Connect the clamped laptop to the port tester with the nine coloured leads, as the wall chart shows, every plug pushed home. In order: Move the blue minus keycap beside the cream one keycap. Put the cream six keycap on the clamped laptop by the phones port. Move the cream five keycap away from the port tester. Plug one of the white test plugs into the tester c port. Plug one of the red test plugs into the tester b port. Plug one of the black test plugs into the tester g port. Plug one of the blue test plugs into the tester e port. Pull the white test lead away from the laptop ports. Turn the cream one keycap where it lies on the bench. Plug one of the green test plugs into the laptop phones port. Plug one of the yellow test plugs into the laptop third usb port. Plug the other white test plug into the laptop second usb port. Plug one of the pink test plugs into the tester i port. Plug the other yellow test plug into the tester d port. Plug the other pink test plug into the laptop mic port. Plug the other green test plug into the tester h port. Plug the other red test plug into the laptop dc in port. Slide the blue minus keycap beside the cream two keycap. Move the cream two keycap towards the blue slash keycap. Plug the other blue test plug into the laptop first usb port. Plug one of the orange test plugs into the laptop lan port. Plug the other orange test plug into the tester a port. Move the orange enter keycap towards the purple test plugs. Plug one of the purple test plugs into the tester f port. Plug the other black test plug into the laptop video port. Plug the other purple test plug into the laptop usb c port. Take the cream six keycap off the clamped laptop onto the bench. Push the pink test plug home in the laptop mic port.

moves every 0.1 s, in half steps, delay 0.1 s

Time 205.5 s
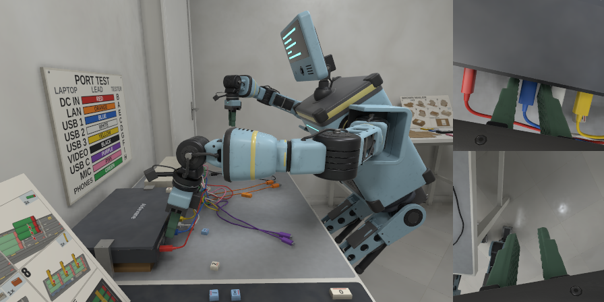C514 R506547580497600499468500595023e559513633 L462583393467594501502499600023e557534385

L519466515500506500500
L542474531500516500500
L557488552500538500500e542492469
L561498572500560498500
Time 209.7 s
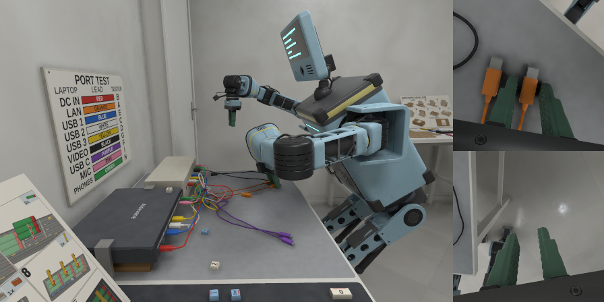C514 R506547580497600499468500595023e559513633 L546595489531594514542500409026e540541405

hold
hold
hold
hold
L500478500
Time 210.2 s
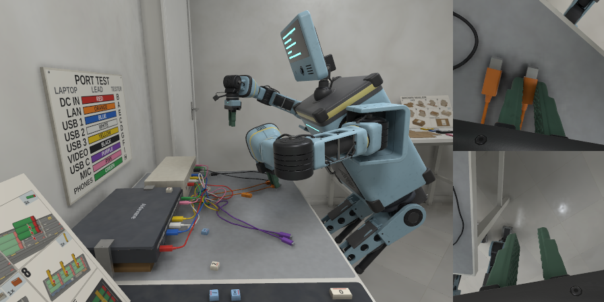C514 R506547580497600499468500595023e559513633 L546595489531594514542500409014e540541405

L498452500
L490424495
L482408493500496500500e505446492
L467404488500476500500
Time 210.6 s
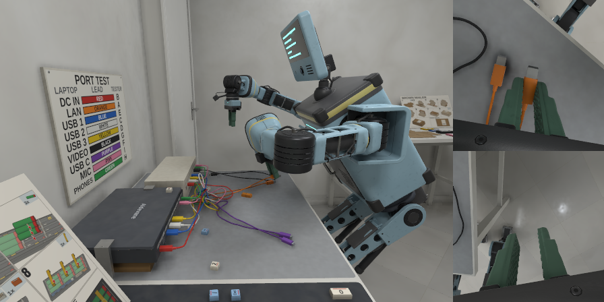C514 R506547580497600499468500595023e559513633 L544579488531594515543500410014e540533404

L453412481500452500500
L440424468500438500500
L433438453500434500500
L432460437500434500500e548482447
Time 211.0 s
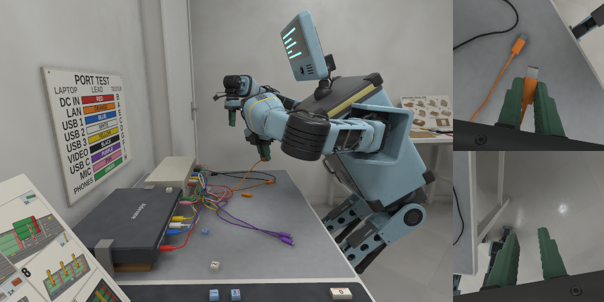C514 R506547580497600499468500595023e559513633 L532562481522594527577500436014e547526396

L435480425498432500500e552490445
L438492418498432500500e554498448
L440500412500434500500
L440504410500434500500
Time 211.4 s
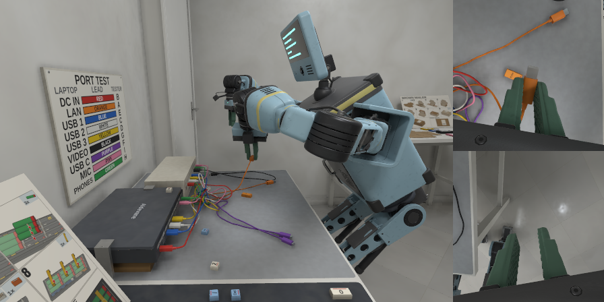C514 R506547580497600499468500595023e559513633 L518559463506594534599499483014e559525384

L440506410498432500500
L442508410498432500500
L444512410498432500500
L444516408498434500500e533502480
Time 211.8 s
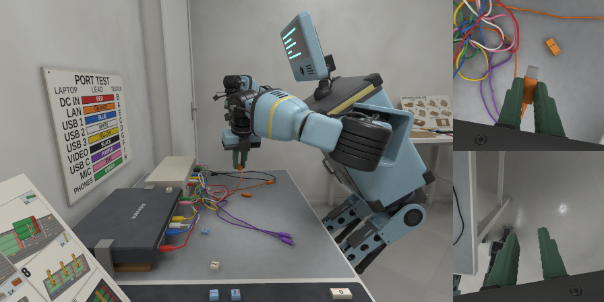C514 R506547580497600499468500595023e559513633 L505561443490594532594499535014e568528377

L444518406500434502500
L446518406500432502500
L448520406500432500500
L448520406498434500500
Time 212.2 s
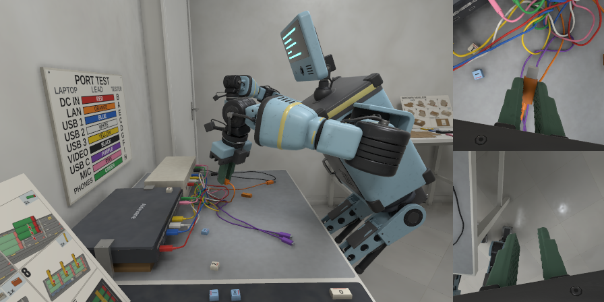C514 R506547580497600499468500595023e559513633 L493565422475594523564498577014e573529374

L448522406498434500500
L446524408500432500500e494500504
L446528410500434500500e486500505
L446532414498450500500e475502510
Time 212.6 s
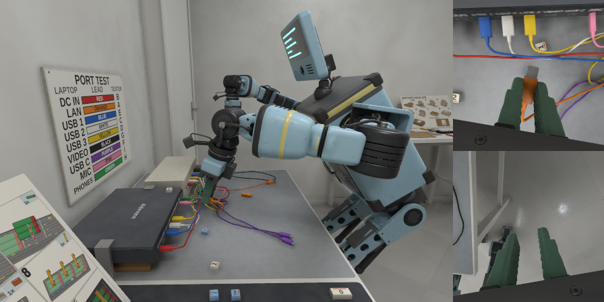C514 R506547580497600499468500595023e559513633 L481571401468594508518498598014e572530375

L445538420498468500500e471506516
L448540436500484502500
L455544455
L468538476498500502500
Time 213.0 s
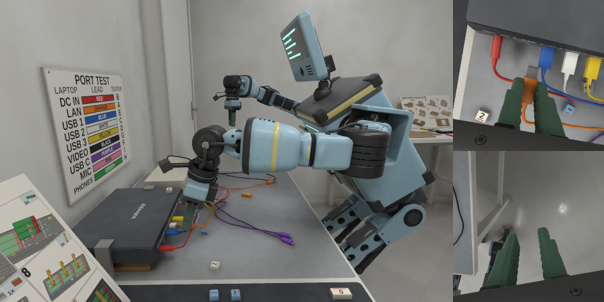C514 R506547580497600499468500595023e559513633 L470580386467594503502497600014e565532379

L478528493
L490514499
L496504502
hold
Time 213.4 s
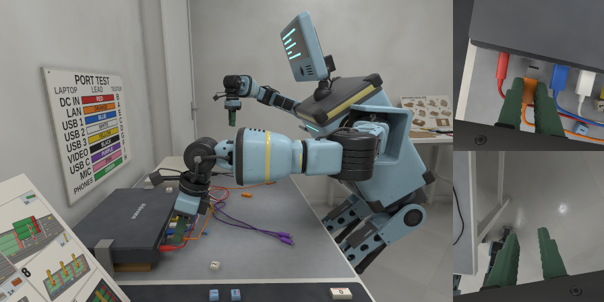C514 R506547580497600499468500595023e559513633 L467584385467594502502498600014e562533380

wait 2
L498500500500500496500
L498502500499500492500
L496504500499498490500
L494504500499498492500
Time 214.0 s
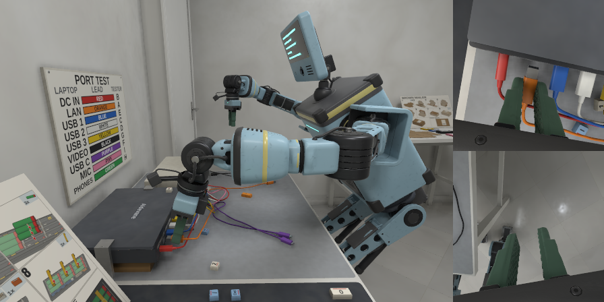C514 R506547580497600499468500595023e559513633 L467584385470596502502499600014e559533383

L492502499498500496500
L490500499
L490500499
L490500499
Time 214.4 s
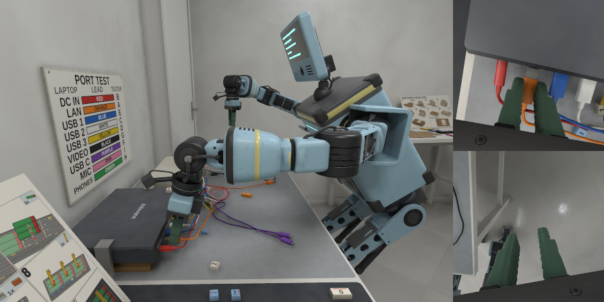C514 R506547580497600499468500595023e559513633 L465585385473596501501499600014e556533385

L488500501500500500500
L486500501
L484500501
L484500501
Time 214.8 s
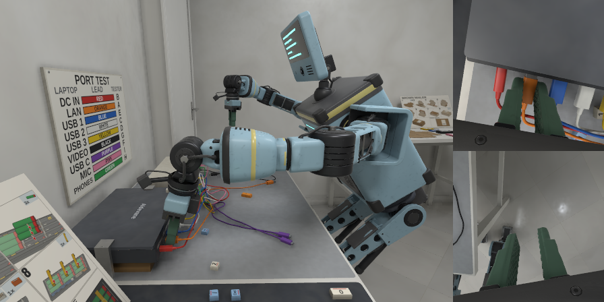C514 R506547580497600499468500595023e559513633 L464585385474597501501499600014e554533387

L480502501
L478502500
hold
hold
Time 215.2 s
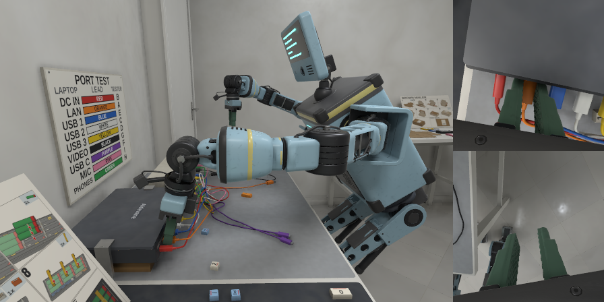C514 R506547580497600499468500595023e559513633 L462585385475597501501499600014e552533389

L492500501
L496502502500500504510
L498500502500500504507
hold
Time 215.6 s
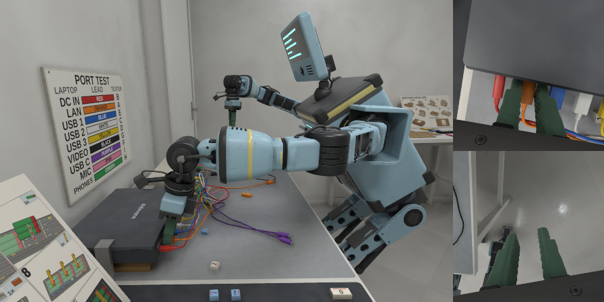C514 R506547580497600499468500595023e559513633 L462585385474597501501499600024e553533388

hold
hold
hold
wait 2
L500484498
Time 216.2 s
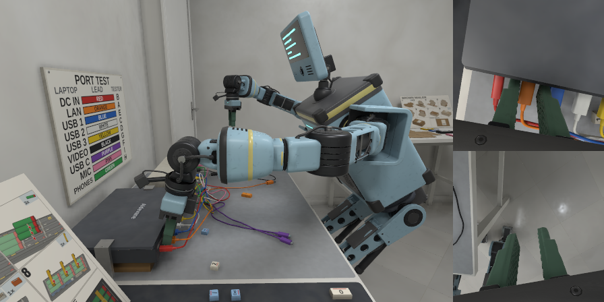C514 R506547580497600499468500595023e559513633 L462585385473596501501499600021e554533388

L504468502
L519468515500504500500
L538478533500514500500e534486470
L550488558500534500500e545490465
